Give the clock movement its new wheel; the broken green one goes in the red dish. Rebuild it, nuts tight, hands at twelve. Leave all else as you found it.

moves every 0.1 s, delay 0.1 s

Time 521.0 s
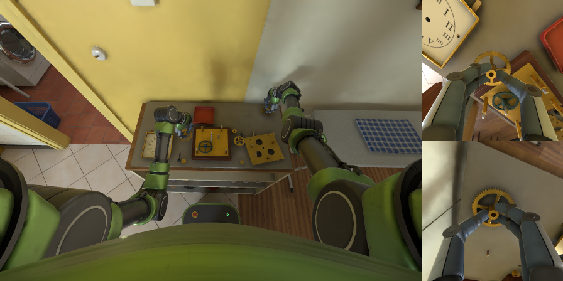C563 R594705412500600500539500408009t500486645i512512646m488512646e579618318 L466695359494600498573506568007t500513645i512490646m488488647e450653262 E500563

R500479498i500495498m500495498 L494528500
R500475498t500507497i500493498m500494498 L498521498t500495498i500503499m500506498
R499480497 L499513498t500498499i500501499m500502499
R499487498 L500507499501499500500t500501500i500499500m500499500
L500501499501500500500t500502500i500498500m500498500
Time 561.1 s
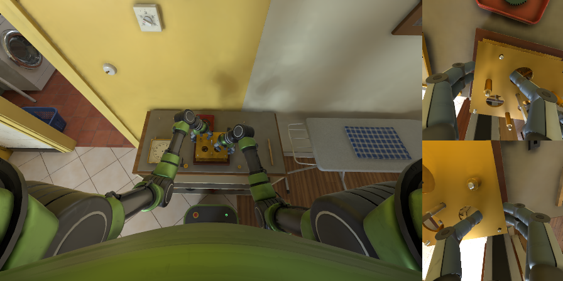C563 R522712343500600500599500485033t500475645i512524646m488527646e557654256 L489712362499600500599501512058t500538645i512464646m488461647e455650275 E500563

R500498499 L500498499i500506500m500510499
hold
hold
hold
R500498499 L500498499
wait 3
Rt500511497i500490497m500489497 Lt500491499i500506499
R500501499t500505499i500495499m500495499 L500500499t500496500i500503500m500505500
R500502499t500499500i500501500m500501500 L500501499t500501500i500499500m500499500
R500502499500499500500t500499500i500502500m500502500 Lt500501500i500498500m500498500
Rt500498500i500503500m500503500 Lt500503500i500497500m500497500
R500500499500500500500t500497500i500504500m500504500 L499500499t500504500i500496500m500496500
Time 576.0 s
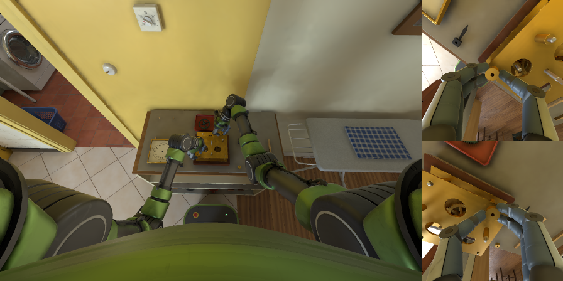C563 R518708369501600500594499533017t500481645i512515646m488514646e550643291 L484708335499600500591501543017t500519645i512485645m488484646e448654244 E500563

R499498499501575501500 L501499498500576499500t500492497m500505498
R499498500501572501500 L501499498499572499500t500491497i500503499m500506498
R499498500501565501500t500509497i500493498m500494498 L500499498499566499500t500492497
R500498500501546501500t500504499i500497499m500498499 L500499498499547499500t500497499i500501499m500502499
R499498500501523501500t500499500i500501500m500501500 L500498498499524499500t500501500i500499500m500499500
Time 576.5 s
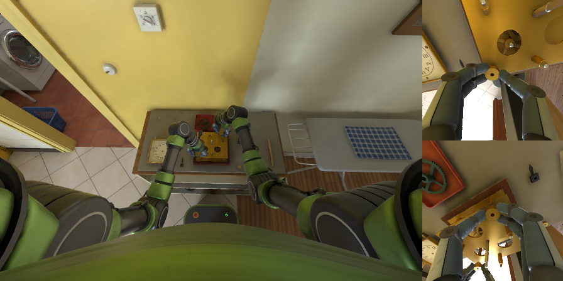C563 R518708370501600499583499445017t500480645i512515647m488515646e552649276 L485708335500600501588501453017t500518644i512485645m488483646e451654258 E500563

R500498499501490500500t500498500i500502500m500502500 L500499499499490499500t500503500i500498500m500498500
R500499498501461500500t500496500i500503500m500502500 L500499500500460500500t500503500i500497500m500498500
R500499498500440500500m500502500 L500499500500439500500i500498500
R499499498500429501500i500502500 L500499499500429500500i500497500m500497500
R499499499500425501500t500501500i500503500m500504500 L500499499500426499500t500501501i500497501
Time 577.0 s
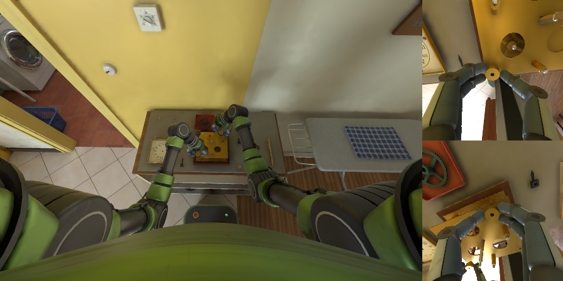C563 R518708370502600500597498477024t500477645i512518647m488518647e552648279 L484708335499600500599501487023t500522645i512482645m488481646e450654255 E500563

R499499499500424501500t500502500i500497500m500497500 L500499500501425499500t500500501i500500501m500502500
R499498499499428501500t500505500i500495500m500495500 L501499500502429499500t500497501i500503501m500505500
R499498498499435501500m500495500 L501498500502435499500t500496500
R499498498498454501500t500505500 L501498500502454499500t500495500i500505500m500505500
R499498498499477501500t500502499i500498499m500498499 L501498500502477499500t500497499i500501500m500501500
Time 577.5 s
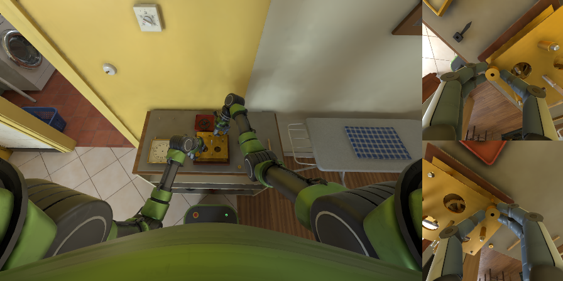C563 R518708370501600501574499568019t500480646i512516647m488515647e549640296 L484708335499600499567501574020t500520646i512483647m488483647e447654241 E500563

R499498499499509500500t500506498i500495498m500494498 L501499499501509500500t500494497i500503498m500504498
R500499499500538500500t500509496i500491496m500491496 L501499498500537500500t500491496i500506497m500508496
R500499499500559500500 L501499498500558500500m500509496
R500499499500569500500t500507498i500493498m500492497 L501499498500569500500t500491497m500508497
R500498499501574501500t500506498i500495499m500494498 L501499498500574499500m500507498
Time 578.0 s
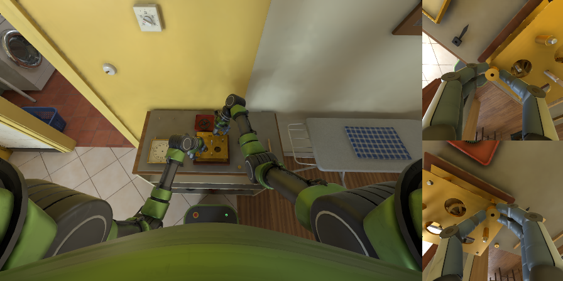C563 R518708369501600500594499535016t500481645i512514646m488514646e550643291 L484708335499600500590501544017t500519645i512485645m488484646e448654243 E500563

R500498499501575501500 L501499498500576499500t500490497
R499498499501572501500t500508497m500494498 L501498498499573498500
R499498500501566501500 L500498498499567499500t500493497i500503499m500506498
R499498500501548501500t500503499i500498499m500497499 L500498498499549499500t500497499i500501500m500503499
R499498500501526501500t500499500i500501500m500501500 L500498498499527499500t500501500i500499500m500499500
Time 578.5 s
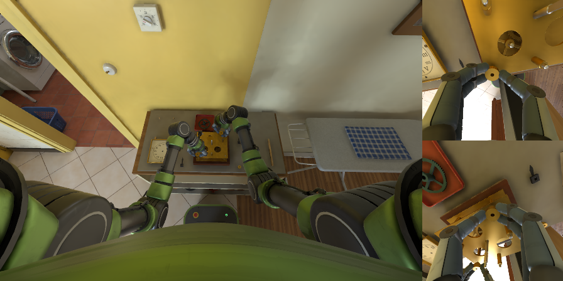C563 R518708370501600499584499446016t500481645i512514646m488514646e552649276 L485708335500600501589501454017t500519645i512485646m488484646e451654258 E500563

R500498499501494501500t500498500i500502500m500502500 L500499498499494500500t500502500i500499500m500498500
R500499498500463500500t500496501i500503500m500502500 L500499499500463500500t500503500i500498500m500497500
R500499498500441500500t500496500m500502499 L500499500500441500500
R499499498500430500500i500502500 L500499500500430500500t500501500
R499499499500426501500i500502500m500503500 L500499500500426499500i500497500m500498500
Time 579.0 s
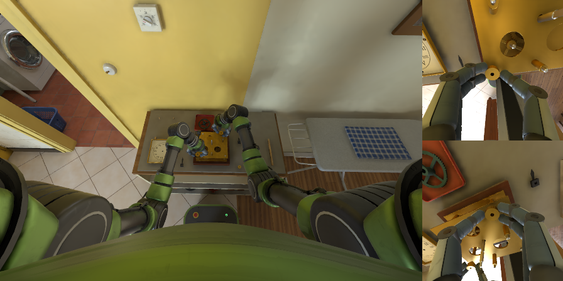C563 R518708370502600500599498485024t500477645i512517647m488518646e552647282 L484708335499600500600501494023t500522645i512482646m488481646e450654252 E500563

R499499499500424501500t500500501i500498500m500500501 L500499500501425499500t500500501i500500501m500501501
R499498499499428502500t500504501i500496500m500497501 L501499500502428499500t500496501i500503501m500504501
R499498498499433501500m500496500 L501498500502434500500m500505500
R499498498499452501500t500505500m500496500 L501498500502452499500t500495500i500504500m500505500
R499498498499474501500t500502499m500499499 L501498500502474499500t500497499i500501499m500502499
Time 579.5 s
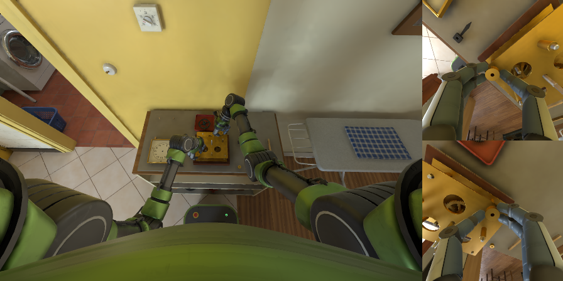C563 R518708370501600501571499571019t500480646i512516647m488516647e548639298 L484708336499600499564501577019t500520646i512484647m488483647e447654240 E500563

R500498498499506500500t500504498i500495498m500497499 L501499499501505499500t500494497i500504498m500505498
R500499499500535500500t500506497i500493497m500495498 L501499498500535500500t500492496i500506497m500508496
R500499499500557500500i500492497m500494498 L501499498500557500500t500493497i500506498m500507497
R500499499500569500500 L501499498500569500500t500493498
R500498499500573501500 L501498498500574499500t500492498i500505499m500506499
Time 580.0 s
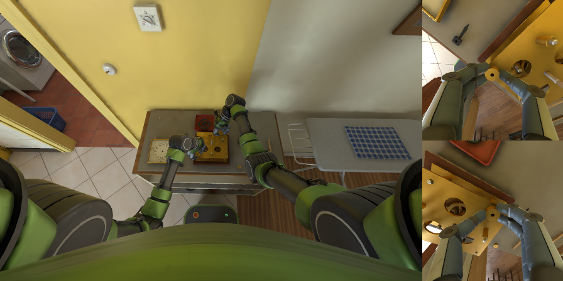C563 R518708370501600500593499537016t500481645i512514646m488514646e550643291 L484708335498600499589502546016t500519645i512486646m488485646e448654243 E500563

R500498499501575501500t500507498m500495498 L501498498500576498500t500490497m500507498
R499498499501572501500t500509498i500493498m500494498 L501498498500573498500t500489496i500506498
R499498499501567501500t500510497i500492497 L500499499500568498500
R499498500501552501500 L500498498499552499500
R499498500501532501500t500507497i500493497 L500498499499532499500
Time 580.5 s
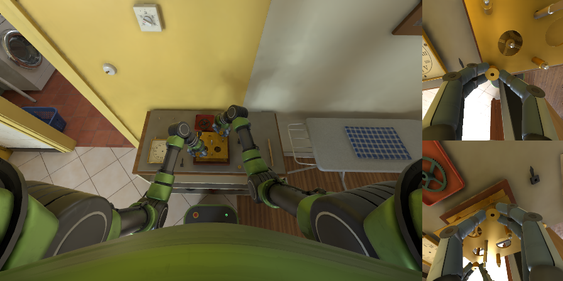C563 R518708370501600499585499447016t500481645i512514646m488514646e552649276 L485708335500600501589501454015t500518645i512486646m488485646e451654258 E500563

Rt500506498i500494498m500495498
Rt500505499
hold
Rt500507498i500492497m500493498
Rt500508497i500491497
Rm500492497
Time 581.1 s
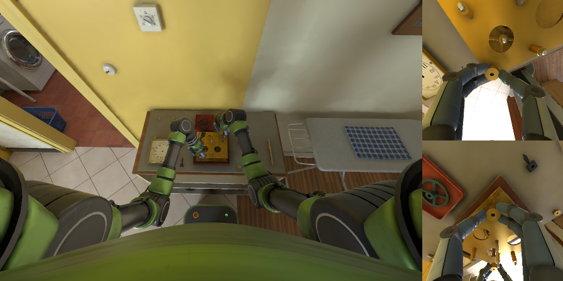C563 R518708370500600499577500436016t500482645i512515647m488515646e552650275 L485708335500600500582500443015t500518645i512485646m488485646e452653260 E500563

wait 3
R500499499501498500500t500505498i500493497m500494498 L500498498500498500500t500493498i500505498m500505498
R500499499500493500500t500502499i500498499m500498499 L500498499500493500500t500498500i500502500m500502500
R500499498500474500500t500499500i500501500m500501500 L500498499500474500500t500501500i500499500m500499500
R500499498500453500500t500498500i500502500m500502500 L500498499500453500500t500502500i500498500m500498500
R500499498500436500500t500497500i500503500m500504500 L500499499500436500500t500503499i500496499m500497499
R499499499500428501500t500497500i500503500 L500499499500428500500t500503500i500496500m500497500
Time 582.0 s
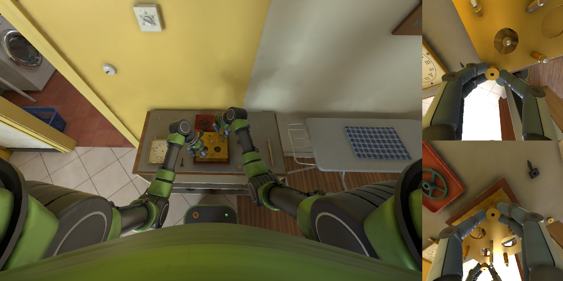C563 R518708370501600500593499462020t500480645i512516647m488517646e552648280 L485708335500600500596500471020t500521645i512483646m488483647e450654254 E500563

R499498499500425501500m500503500 L500499499501425500500t500502500
R500498499500425501500t500503501i500496500m500496500 L500499499501425500500t500497500i500503500m500504500
R500498498499429501500 L500499500502430499500t500496500i500504500m500505500
R499498498499437501500t500504500 L501498500502438499500t500496500i500504500
R499498498499458501500t500502499i500499499m500500499 L501498500502459499500t500499500i500499500m500501500
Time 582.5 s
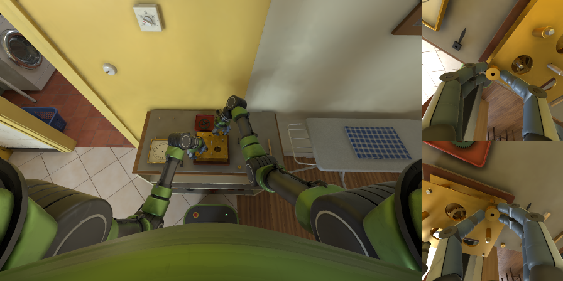C563 R518708370501600501582499557020t500479646i512516647m488516646e549640296 L484708335499600499576502565020t500521645i512484646m488484647e447654241 E500563

R499498498499482501500t500505498i500495498m500498499 L501499500502483499500t500496498i500502499m500504498
R500499499499515500500t500508497i500491497m500495498 L501499499501515500500t500494497i500503498m500506497
R500499499500542500500t500509497i500491497m500493498 L501500498500542500500t500497499i500501499m500504498
R500499499500562500500t500507498 L501499498500561500500t500497500i500502500m500505499
R500499499500571500500t500508497 L501499499500571499500t500495499i500502500m500505499
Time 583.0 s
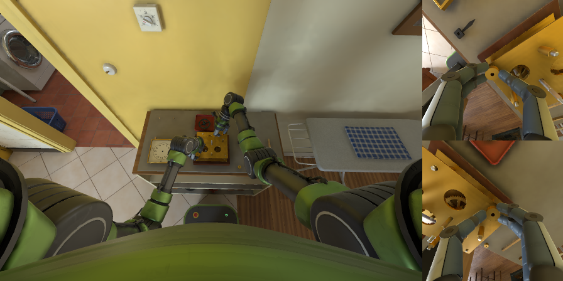C563 R518708370501600500582499557016t500481645i512515646m488515646e550641294 L484708335499600499576501565017t500519645i512485645m488484646e447654242 E500563

R500499499500575501500t500509497i500491497m500494498 L501499499500575499500t500493498i500503500
R500499499501575501500 L501499499500576499500
R500499499501571501500 L500499499500571498500
R500498499501564501500t500507498i500493498m500495499 L500498498499564498500t500494498
R500498500501544501500t500503499i500498499m500498499 L500498498499544499500t500498499i500501499m500502499
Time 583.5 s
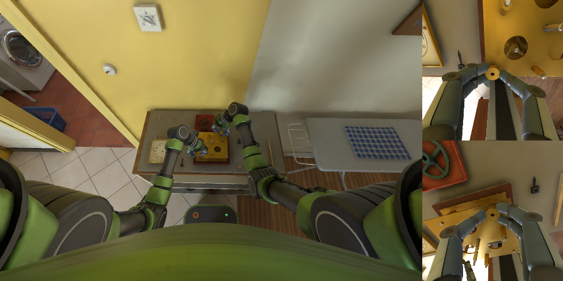C563 R518708370501600499596499472016t500481645i512514646m488514646e552648280 L484708335499600501598501481016t500519645i512486646m488485646e450654253 E500563

R499499499502521501500t500499500i500501500m500501500 L500499498499521500500t500501500i500499500m500499500
R499499499501487500500t500498500i500502500m500502500 L500499499500487500500t500502500i500498500m500498500
R500499498501458500500t500497500i500503500m500503500 L500499499500458500500t500503500i500497500m500497500
R500499499500438500500t500497500 L500499499500438500500t500503500i500497500m500497500
R499499499500429500500 L500499500500429500500t500502500
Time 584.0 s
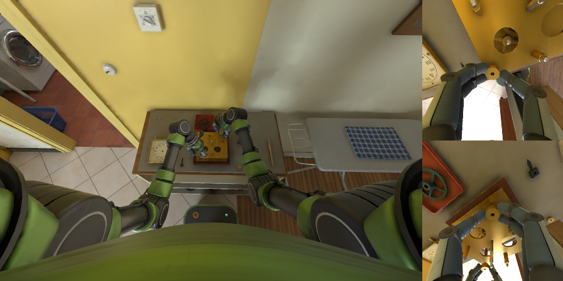C563 R518708370501600499588499453021t500479645i512517647m488516646e552649277 L484708335500600500592501462021t500521645i512483646m488483647e451654257 E500563

R499498499500426501500 L501499500501425499500t500499500i500497500m500496500
R499498499500425501500t500503501i500496500m500498501 L501499500501425499500i500502501m500504500
R500498499500429502500t500504501m500496501 L501499500502429499500t500496501i500504501m500505500
R499498498499436501500t500505500m500496500 L501498500502437499500
R499498498499456501500t500502500i500499500m500499500 L501498500502457499500t500499500i500501500m500501500
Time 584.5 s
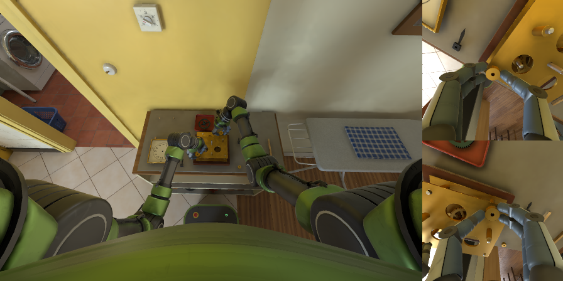C563 R518708370501600501583499556020t500479646i512516647m488516647e549640296 L484708335499600499577502564020t500521646i512483647m488484647e447654241 E500563

R499498498499479500500t500505498i500496499m500497499 L501498500502480499500t500497498i500502498m500503498
R500499499499512500500t500509497i500491497m500494498 L501499499501512500500t500493497i500504498m500507497
R500499499500540500500t500511496i500489496m500492497 L501499498500539500500t500495498m500506498
R500499499500560500500t500509496 L501499498500560500500i500503499
R500499499500570501500t500510496i500489496m500492497 L501499498500570499500
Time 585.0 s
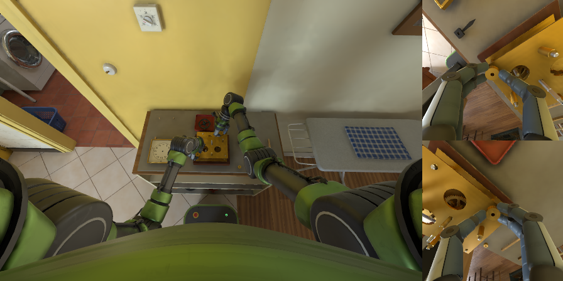C563 R518708369501600500581499559017t500481645i512516647m488515647e550641294 L484708335499600500575501566017t500519645i512486646m488484646e447654242 E500563

R500499500500574501500 L501499498500574499500t500495498
R500498500501575501500 L501499499500576499500t500493498
R500498500501572501500 L501499498500572499500t500492497i500503499m500505498
R500498500501565501500t500509497i500491497m500494498 L501499498499566499500t500493498
R499498500501546501500t500504499i500496499m500498499 L500498498499546499500t500497499i500501499m500502499
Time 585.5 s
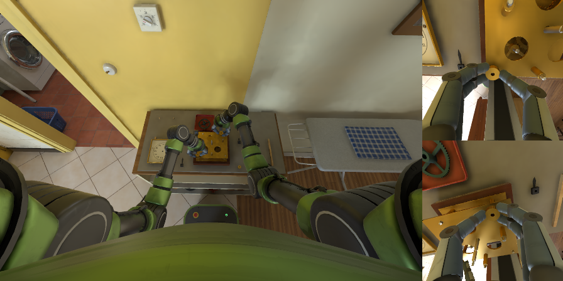C563 R518708370501600499593498464016t500481645i512515647m488514646e552649278 L484708335499600501596501473017t500519644i512486646m488484646e451654256 E500563

R499498500501523501500t500499500i500501500m500501500 L500498498499524499500t500501500i500499500m500499500
R500498499501490500500t500498500i500502500m500502500 L500499499499490500500t500503500i500498500m500498500
R500499498501461500500t500497500i500503500m500502500 L500499499500461500500t500504500i500498500m500497500
R500499498500440500500t500496500i500503500m500503500 L500499499500439500500i500498500m500498500
R499499498500429501500i500503500 L500499499500429500500t500499500
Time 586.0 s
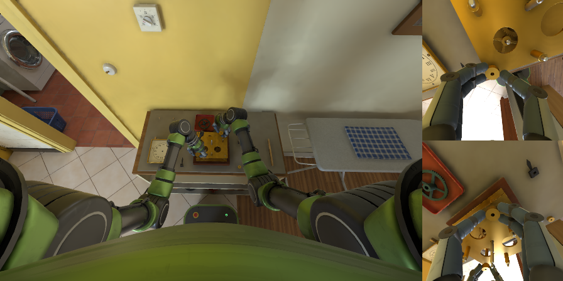C563 R518708370501600500591499459022t500478645i512518647m488517647e552648279 L484708335499600500595501468023t500522645i512483646m488481646e450654254 E500563

R499499499500425501500t500499500i500504500m500504500 L500499500501425499500
R499499499500424501500t500502500i500496499m500497500 L500499500501425499500t500500501i500501501m500502500
R499498499499428501500t500504500i500494499m500495500 L500499500502429499500t500502501i500503501m500505500
R499498498499435501500t500504500 L501498500502435499500i500504501
R499498498499454501500t500504500 L501498500502454499500t500497499i500501499m500502499
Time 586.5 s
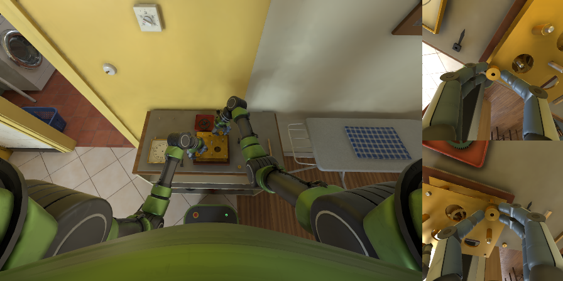C563 R518708370501600501588498547022t500478645i512517647m488517647e550642293 L484708335499600499584502555023t500523645i512483647m488482647e448654243 E500563

R499498498499477501500t500501500i500499500 L502498500502477499500t500498500i500502500m500502500
R499498499499509500500t500505498i500496498m500495498 L502499500501509500500t500495500i500501500m500501500
R500499499500537500500t500508497i500492497m500492497 L501499499500538500500m500501500
R500499499500558500500t500509496i500491496m500490496 L501500499500558500500t500501500
R500499499500569500500t500509497i500491497 L501500499500569499500t500497498i500505498m500504498
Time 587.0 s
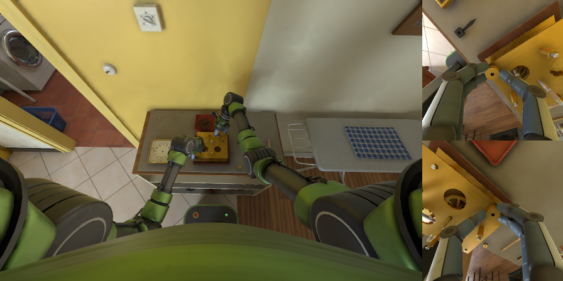C563 R518708370501600500580499560018t500481645i512515646m488515647e549641294 L484708335499600499574501567019t500521646i512484647m488484647e447654242 E500563

R500499499500574501500i500492498 L501499498500574499500t500492497i500507497m500507497
R500498499501576501500i500493498 L501498499500576498500t500489496i500508497m500508497
R500498499501572501500 L501498499500573498500
R499498499501566501500t500509497i500494498m500492497 L501498499500567498500t500491498m500505499
R499498500501548501500t500504499i500497499m500496499 L501498499500549499500t500496499i500503499m500502499
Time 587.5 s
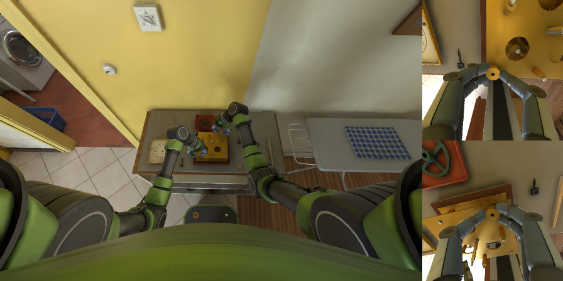C563 R518708370501600499594498466017t500480645i512514646m488515646e552649278 L484708335499600500597501475015t500519645i512487646m488486646e451654256 E500563

R499498500501526501500t500499500i500501500m500501500 L501498499499526499500t500501500i500499500m500499500
R499498499501494501500t500498500i500502500m500502500 L501498499499494500500t500502500i500498500m500498500
R500499498500464500500t500497500i500502500m500502500 L500499499500463500500t500504500i500497500m500498500
R500500498500441500500t500497500i500502500 L500499499500441500500m500498500
R500499499500430500500m500502500 L500499499500430500500t500501500
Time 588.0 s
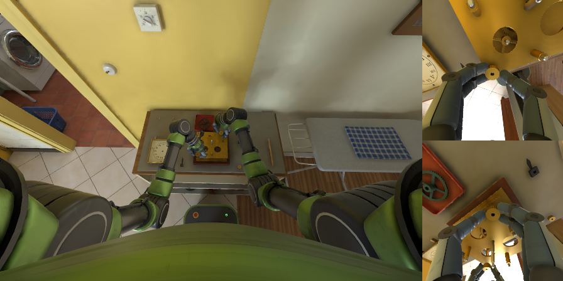C563 R518708370501600499590499457022t500478645i512517646m488518647e552648279 L484708335500600500594500466021t500522645i512483647m488483646e450654255 E500563

R499499499500425501500i500504500m500504500 L500499499500426500500t500499500
R499498499500424502500t500500501i500499500m500497500 L500499500501424500500t500499500i500502500m500501500
R499498498499428502500t500504501i500496500m500495500 L500499500502428499500t500496500i500504500m500504500
R499498498499434501500 L501498500502434499500i500503500
R499498498499452501500t500505500 L501498500502452499500t500499500i500501500m500499500
